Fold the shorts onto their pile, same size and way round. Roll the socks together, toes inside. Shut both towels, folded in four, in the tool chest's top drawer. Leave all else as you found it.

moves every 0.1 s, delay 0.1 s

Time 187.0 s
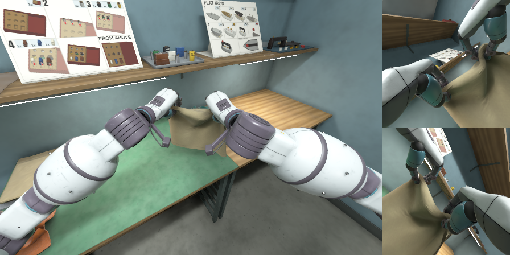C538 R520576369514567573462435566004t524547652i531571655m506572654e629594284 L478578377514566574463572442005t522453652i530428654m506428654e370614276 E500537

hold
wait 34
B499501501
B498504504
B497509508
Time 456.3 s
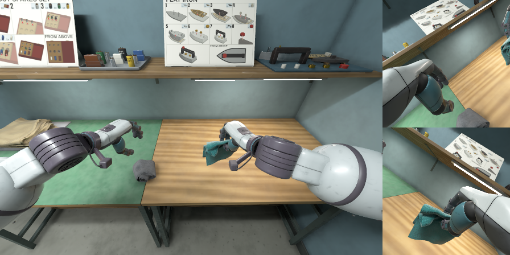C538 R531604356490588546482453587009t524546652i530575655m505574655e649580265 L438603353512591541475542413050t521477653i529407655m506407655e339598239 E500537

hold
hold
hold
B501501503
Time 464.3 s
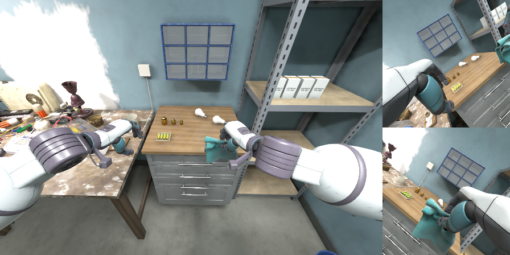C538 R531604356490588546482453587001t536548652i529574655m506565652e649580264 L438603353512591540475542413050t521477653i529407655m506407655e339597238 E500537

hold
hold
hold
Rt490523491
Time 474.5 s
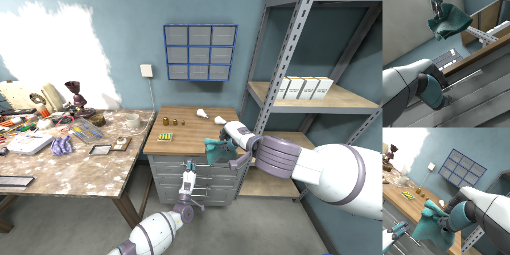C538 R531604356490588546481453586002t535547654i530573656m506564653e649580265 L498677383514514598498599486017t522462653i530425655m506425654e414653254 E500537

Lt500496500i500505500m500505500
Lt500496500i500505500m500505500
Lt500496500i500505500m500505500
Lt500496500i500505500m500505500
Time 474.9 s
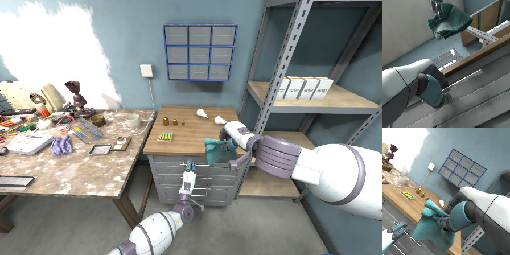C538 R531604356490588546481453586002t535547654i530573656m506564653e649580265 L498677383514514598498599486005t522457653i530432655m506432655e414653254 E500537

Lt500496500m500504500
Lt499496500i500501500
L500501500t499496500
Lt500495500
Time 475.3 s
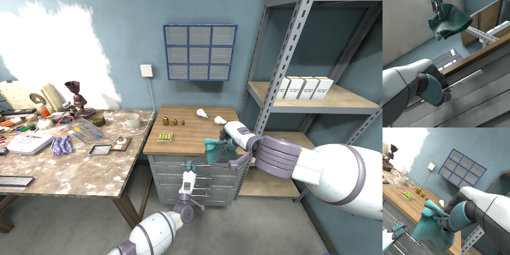C538 R531604356490588546481453586002t535547654i530573656m506564653e649580266 L498677383514514598498599486000t522453653i530433655m506435655e414653254 E500537

Lt501496498i500506498m500502499
Lt502487495i500514495m500505498
Lt503478491i499520492m501508496
Lt503476490i499520491m501507496
hold
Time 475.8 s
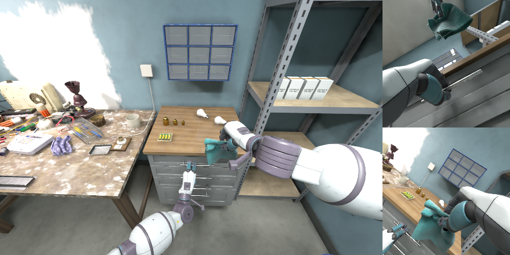C538 R531604356490588546481453586002t535547654i530573656m506564653e649580265 L498677384514514598498599486000t522450652i530435655m506439653e414653254 E500537

hold
hold
hold
hold
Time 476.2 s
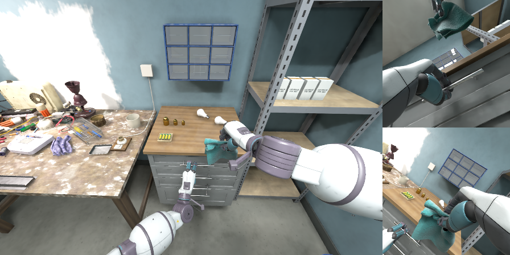C538 R531604356490588546481453586002t535547654i530573656m506564653e649580265 L498677384513514598499599486000t524449652i537437654m507442651e414653254 E500537

L503501496
L502501494501500501500
L502501492
L502501492500499501500i492519492m500503499
L502501490
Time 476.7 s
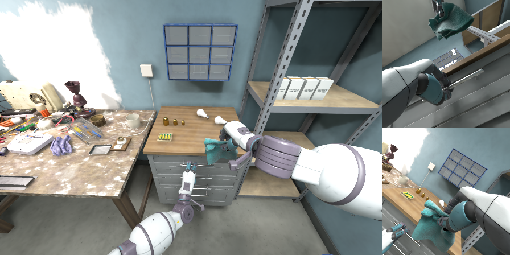C538 R531604356490588546481453586002t535547654i530573656m506564653e649580265 L497677383513514598499599486000t524449652i537437654m507442651e414653254 E500537

L501500489
L498500489t504478491i501520492
L498500489t505477491i504519492
L498500488
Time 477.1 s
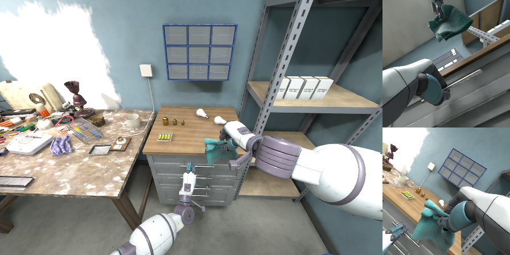C538 R531604356490588546481453586002t535547654i530573656m506564653e649580265 L498677381512514598499599486000t520449652i525435655m506441652e414653252 E500537

L498500486i502520492
L500500485t501477490i495520490
L500500486
L498500488t503478491i500520491
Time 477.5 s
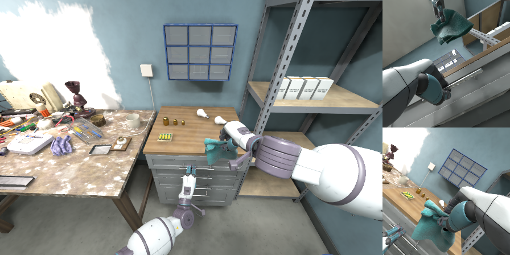C538 R531604356490588546481453586002t535547654i530573656m506564653e649580265 L497677376512514598499599486000t522449652i531436655m507442652e411654248 E500537

L500500488i494519491
L501501488t501477491i491518492
L502501488500500501500t501476490i490518492
L501501488
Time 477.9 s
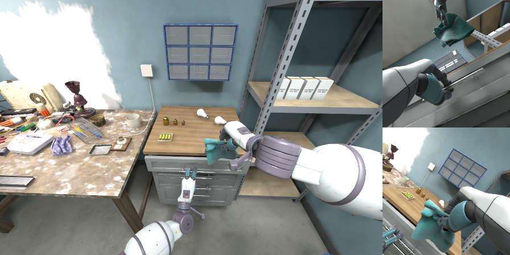C538 R531604356490588546481453586002t535547654i530573656m506564653e649580265 L497676373512514598500599486000t525449652i537438654m507443651e410655246 E500537

L501501488
L500501492
hold
hold
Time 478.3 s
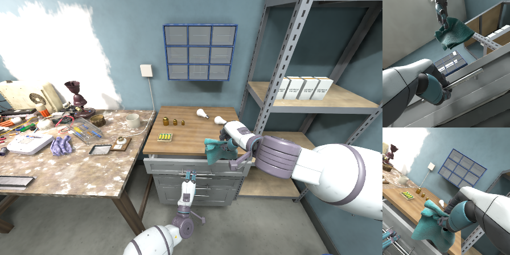C538 R531604356490588546481453586002t535547654i530573656m506564653e649580265 L497677369512514598499599486000t522449652i533437655m507443651e409655243 E500537

hold
hold
Lt504477491
hold
hold
hold
hold
hold
hold
Lt505477490i496521490
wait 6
L499500490
L498500480
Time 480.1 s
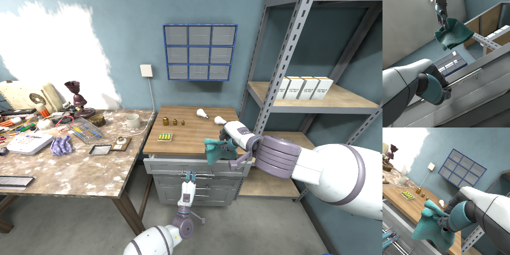C538 R531604356490588546481453586002t535547654i530573656m506564653e649580265 L497677369512514598499599486000t522448652i530436655m507443651e409655243 E500537

L498501474i498521491
L497500474t506478491
L497501475
L498501476i496522490
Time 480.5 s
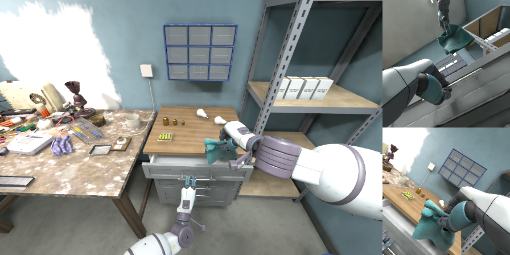C538 R531604356490588546481453586002t535547654i530573656m506564653e649580266 L497677360512515598499599486000t523448652i532436655m507443651e405656237 E500537

L498501476
L498501475
L498501475
L498501475
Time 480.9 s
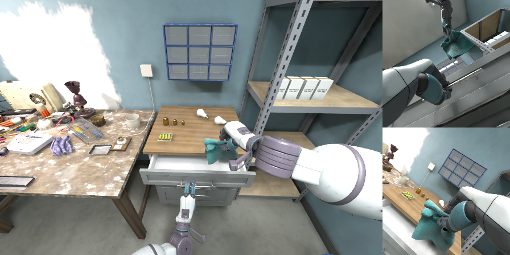C538 R531604356490588546481453586002t535547654i530573656m506564653e649580265 L496676350512515598499599485000t523448652i533436655m507443651e402656231 E500537

L498501475
L498501475
L498502475
L497502475t506478491i496523489
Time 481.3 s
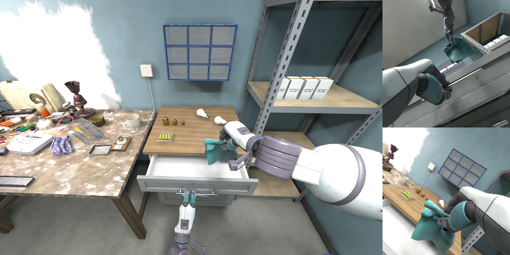C538 R531604356490588546481453586002t535547654i530573656m506564653e649580265 L496676340512514598499599486000t523448652i533436655m507443651e399656224 E500537

L497502476
R500500500 L497502477
L497501480t502477490i499520491
L497501484
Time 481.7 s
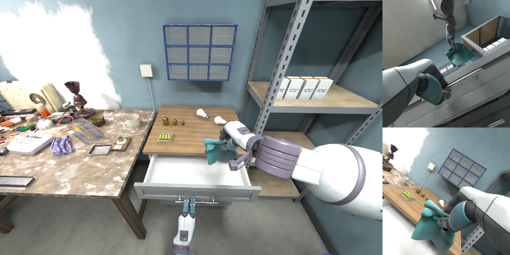C538 R531604356490588546481453586002t535547654i530573656m506564653e649580265 L495676330512514598499599486000t522448652i529436655m507443651e396655219 E500537

L497502487t504477490
L498501488i496522490
L498501488
L498501487t503478490
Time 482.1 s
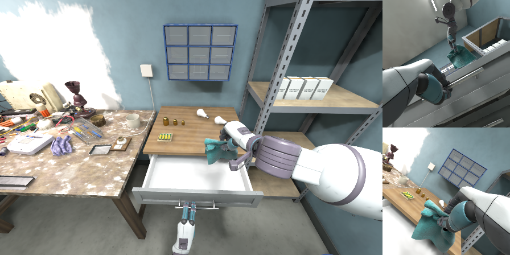C538 R531604356490588546481453586002t535547654i530573656m506564653e649580265 L495676324512514598499599486000t524448652i533436655m507443651e395655215 E500537

L498501487
L497501488i498522491
L497501492
hold
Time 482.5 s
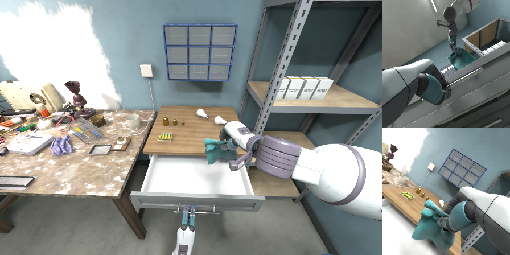C538 R531604356490588546481453586002t535547654i530573656m506564653e649580265 L495676319512514598499599486000t523447652i531435655m507443651e394655212 E500537

Li496523489
hold
hold
hold
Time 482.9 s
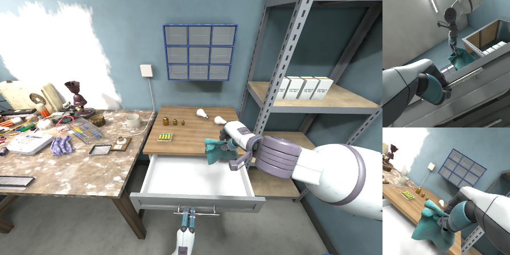C538 R531604356490588546481453586002t535547654i530573656m506564653e649580265 L495676319512514598499599486000t523447652i530435655m507443651e394654212 E500537

Lt502478491i498521491
R499500500500499500500 Lt501487495i499513495
R499500501500497500500 Lt500498499i499502499m500501500
R499500501500496500500 Lt499500500i496499500m500499500
R498500501500496500500 Lt499501500
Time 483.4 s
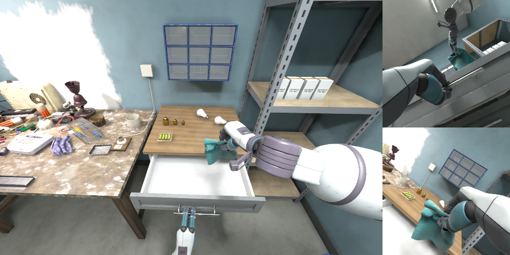C538 R531604356489588545480453586002t535547654i530573656m506564653e650580265 L495677319512514598499599486000t524448652i532434656m507443651e394654212 E500537

R498500501500496500500 Lt499501500i499500500m500498500
R498500502500495500500 Lt499502500i499500499m500498500
R498500502499495500500 Lt499504500i499497499m500495500
R499499501499495500500 Lt499510501i499492499m500492501
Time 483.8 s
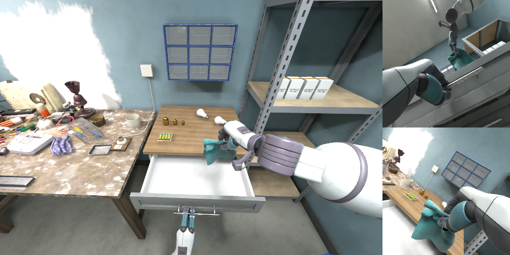C538 R530604357487588545475453585002t535547654i530573656m506564653e651579264 L495677319512514598499599486000t523449652i531432656m507442651e394654212 E500537

R499500501500495500500 Lt499514501i500488499m500485502
R499500501500496500500 Lt499515501i500488500m500486502
R498501501500496500500 Lt499515501i500489500m499485502
R498500502500495500500 Lt499513500i500491500m499484501
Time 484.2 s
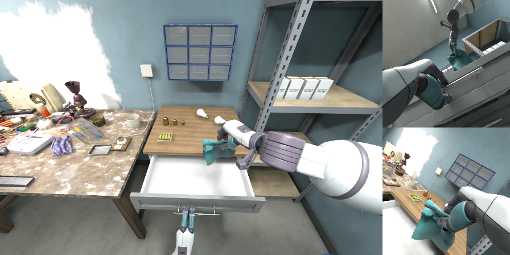C538 R529604357484589543469454583002t534547654i530573656m506564653e651577263 L494677318512514598499599486017t522462653i530421654m507428653e393654212 E500537

R498500502500495500500 Lt500508500i500494500m499488501
R498500501500495500500 Lt500503500
R498501502500495500500 L500500497t500499500
R497501503499492500500 L500499489499499500500t500499500
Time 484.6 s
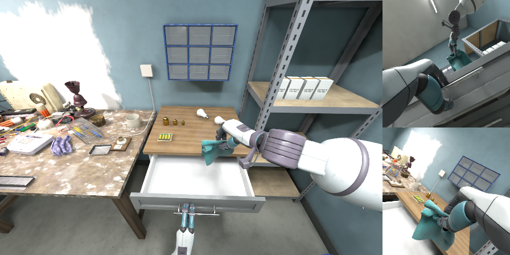C538 R528604358481589542463454581002t534547654i530573656m506564653e652576262 L494677318512514598499599486041t521474653i530412655m505413654e393654212 E500537

R496501503500490500500 L499499483
R496501503500489500500 L499499481499499500500
R495503503500489500500 L499499481498499501500
R495502503500489500500 L500498481
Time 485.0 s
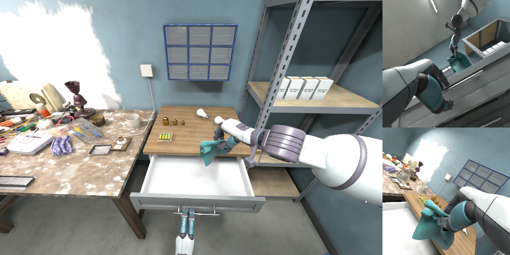C538 R526605359476589539453455576002t534547654i530573656m506564653e653573262 L494676312511515598499599485040t521473653i530412655m505412654e392654208 E500537

R495502503500489500500 L496495485497500500500
R495501503499489500500 L488484494493502501500
R495502503499490500500 L481476501489505502500
R494501504500491500500e499487508 L479472503488506502500
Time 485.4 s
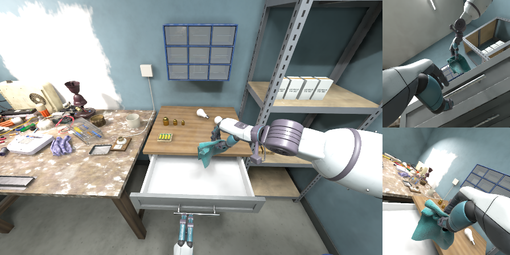C538 R523606360470589533440455566002t534547654i530573656m506564653e653569264 L491672307512524596497597476040t522473653i530412655m505412654e382648202 E500537

R494501504500491500500 L479473503488505502500
R496501503499490499500 L479473503488505502500
R496501503499490499500 L479472504488506502500
R495502504499491500500 L479472504488506502500
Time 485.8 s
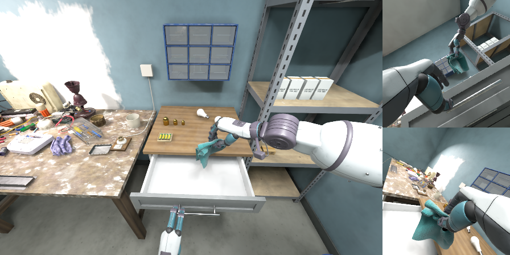C538 R521606361467590529432456558002t534547654i530573656m506564653e652564267 L483662308517541590492591460040t521473653i530412655m505412654e370640200 E500537

R494502503499491500500 L478473508489505503500
R494501504500490499500 L477475519489505503500
R494501504500490499500 L477476528489506503500
R493502504500490500500 L476477531489506504500
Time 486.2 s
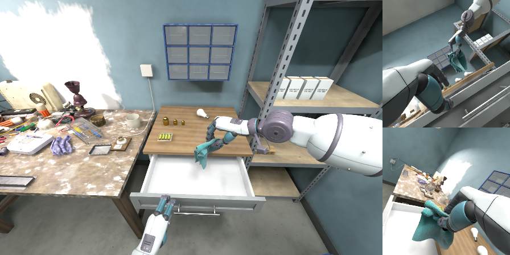C538 R519607363464590524424456549002t534547654i530573656m506564653e650560272 L474651312522557579484582446040t521473653i530412655m505412654e355626203 E500537

R493502504500490500500 L476477531490506504500e468457535
R493502503499490499500 L476476531490506504500e469452537
R494501503499490499500 L475476531489505504500e472450535
R493501503500490500500 L476477530489505504500e476450531
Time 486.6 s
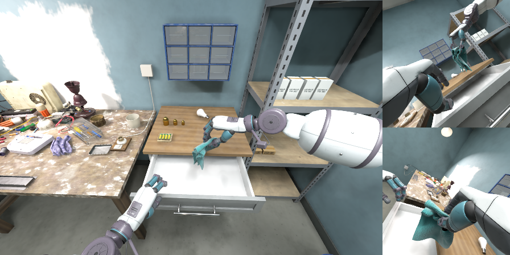C538 R516608364461590518418457537001t534547654i530573656m506564653e647563276 L463642325525570567474572435040t521473653i530412655m505412654e341608218 E500537

R493502503500491500500 L477478530489505504500t500502500i500497500m500497500
R494504503500492500500 L479479528490505504500
R495506502500493499500 L480480525491504504500
R495506502500494499500 L481480524492503504500
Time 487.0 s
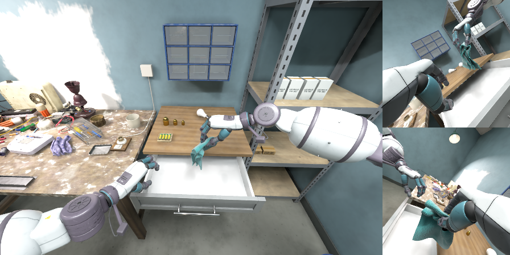C538 R513609365459590512413457526001t534547654i530573656m506564653e643568281 L453633338525581553465559427043t521474653i530410655m505410654e333588230 E500537

R494505501500494500500 L482480525492503504500
R494506502500493500500e492506508 L482481525491504504500
R494505502500493500500 L482481525491504504500
R494505502500494500500 L482480524492503504500
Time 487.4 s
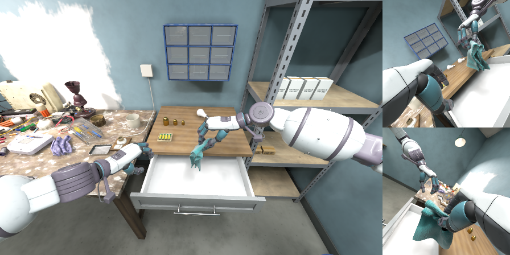C538 R510611365459591508411458517001t534547654i530573656m506564653e639571284 L445625348521588542457547423045t521474653i530409655m505409654e330575238 E500537

R496505501500495500500 L485483520493503503500
R498502501 L492490510
R499501500500499500500
R500500499
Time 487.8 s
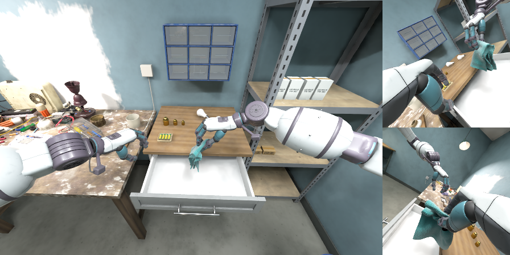C538 R508613366458591505410458511001t534547654i530573656m506564652e637573287 L438618356519593532452538421045t521474653i530409655m505409654e330568242 E500537

hold
hold
hold
hold
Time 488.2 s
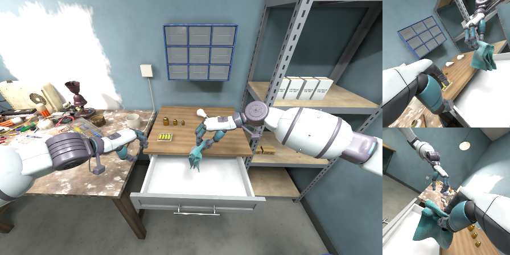C538 R508613366458591505410458511001t534547654i530573656m506564652e636573287 L438618356519593533452538421045t521474653i530409655m505409654e330568242 E500537

hold
hold
hold
hold
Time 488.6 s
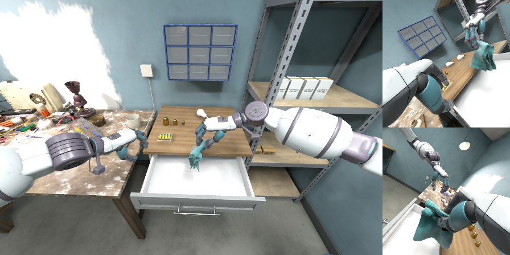C538 R508613366458591505410458511001t534547654i530573656m506564652e636573287 L438618356519593533453538420045t521474653i530409655m505409654e330568242 E500537

hold
hold
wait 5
R497510496500499500500
R493519492500498500500
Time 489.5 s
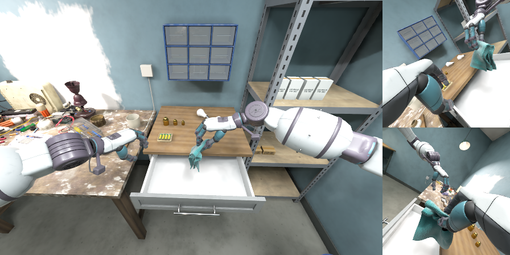C538 R508613366458591505410458511001t534547654i530573656m506564652e636573287 L438618356519593533453538420045t521474653i530409655m505409654e330568242 E500537

R491524491500498500500
R492522492500498500500e497508500 L500500501
R492523491e497507500
R492522491501498500500e497509500
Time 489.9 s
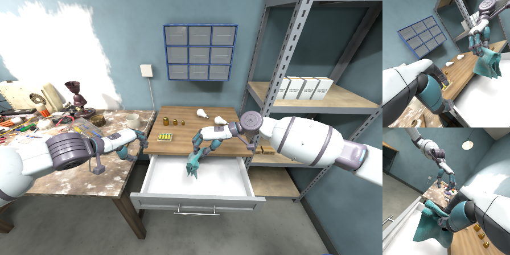C538 R505624362458591504410458509001t534547654i530573656m506564652e635578287 L438618356519593533453538420045t521474653i530409655m505409654e330568242 E500537

R494524494
R496525498
R497525500
R499526500
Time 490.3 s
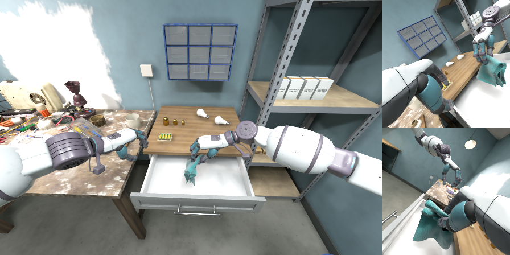C538 R502634360458591504410458507001t534547654i530573656m506564652e633583286 L438618356519593533453538421045t521474653i530409655m505409654e330568242 E500537

R503520500
R509514500e502503495
R512512500
R512513499
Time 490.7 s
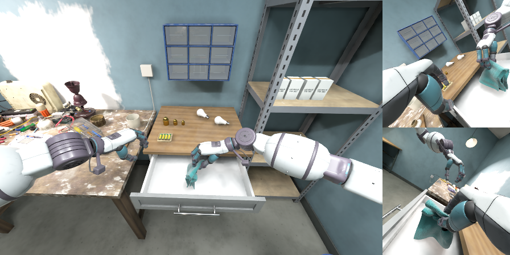C538 R505643360458591504410458507001t534547654i530573656m506564652e633588284 L438618356519593533453538421045t521474653i530409655m505409654e330568242 E500537

R511514499
R512511501
R514513500500500499500
R516515500500500498500
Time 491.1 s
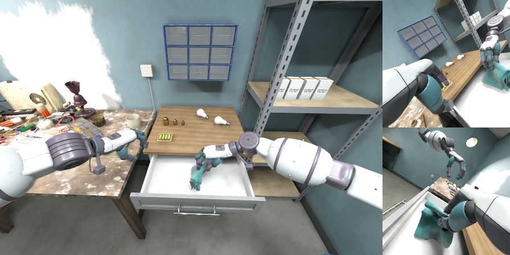C538 R510648360458591504410458507001t534547654i530573656m506564652e634590282 L438618356519593533453538420045t521474653i530409655m505409654e330568242 E500537

R517515500500500498500
R517515500499500498500
R517515501500500498500e504499496
R516515501500499498500
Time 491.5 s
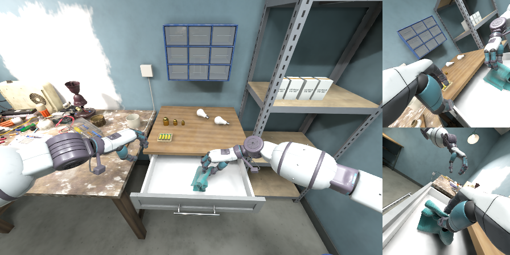C538 R517655360460592503409460508001t534547654i530573656m506564652e635592279 L438618356519593533453538420045t521474653i530409655m505409654e330568242 E500537

R517515500500499498500
R517515500500500498500
R516514500500500497500
R515511501500500497500
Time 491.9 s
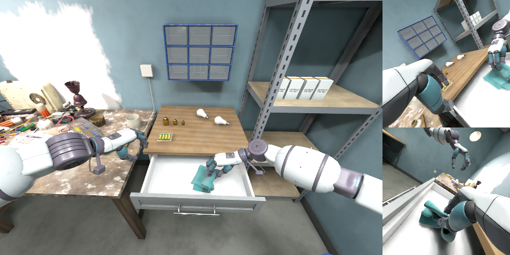C538 R525661360463593503408462508001t534547654i530573656m506564652e637592276 L438618356519593533453538420045t521474653i530409655m505409654e330568242 E500537

R515510501500500497500
R514510501
R514510501500499498500e502498499
R514510501499500497500
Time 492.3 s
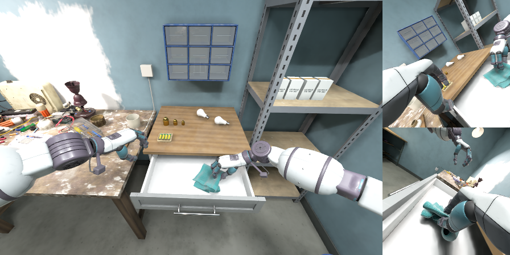C538 R531666361466594503406465508001t533546654i530573656m506564652e638592275 L438618356519593533453538420045t521474653i530409655m505409654e330568242 E500537

R515510501499500497500
R513509501500500497500
R508505501
R503502500
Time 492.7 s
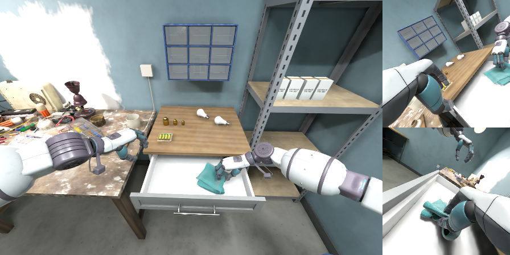C538 R537670361469595503405469508002t533546654i530572655m506564652e639592274 L438618356519593533453538420045t521474653i530409655m505409654e330568242 E500537

hold
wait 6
R501499499t490514495i499488496m500501500
R502499499500500499500t489505497i500495498m500506501
R503499500t489496499i500502499m500511502
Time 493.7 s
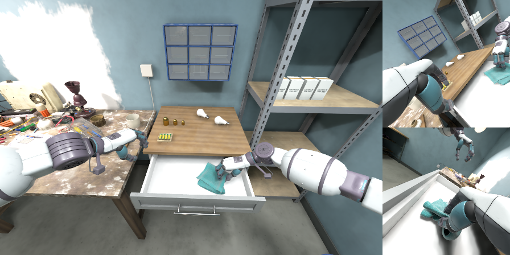C538 R538670361470595503405470508002t533546654i530572656m506564653e639592274 L438618356519593533453538420045t521474653i530409655m505409654e330568242 E500537

R503500500500499498500t490493499i500504499m500512502
R503500500t493493500i500504499m500509501
R502499500500500498500t496498500i500501500m500502501
R502498500t498497500i500502500m500502500
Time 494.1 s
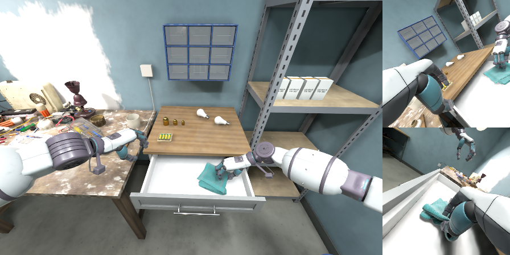C538 R539670361472596503404472508016t522540653i530576655m506577655e639591274 L438618356519593533453538420045t521474653i530409655m505409654e330568242 E500537

R502498500499500499500t500496500i500505500m500504500
R503499500499500498500t501492500i500508500m500508500
R502499500500500498500t501490500i500510500m500510500
R502499500500500498500
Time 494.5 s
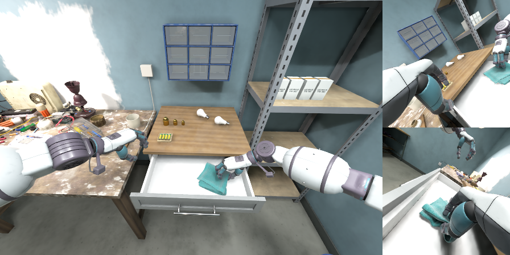C538 R540669361474597502404474508026t521535653i530581654m506581655e640589274 L438618356519593533453538420045t521474653i530409655m505409654e330568242 E500537

R502499500
R503499500500500498500
R503498500
R503496500500500498500t500496500i500504500m500503500
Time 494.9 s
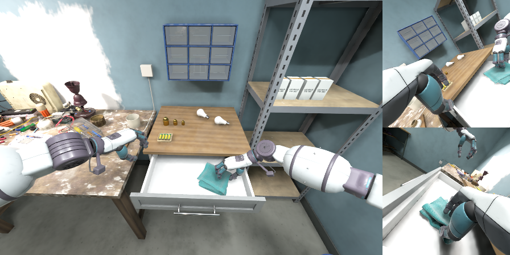C538 R541669361477597502403477508040t521528653i530588655m506588655e640588274 L438618356519593533453538420045t521474653i530409655m505409654e330568242 E500537

R503494500t500494500i500506500m500506500
R502493500500500499500
R503494500500500498500e502492502
R503494500e502491502
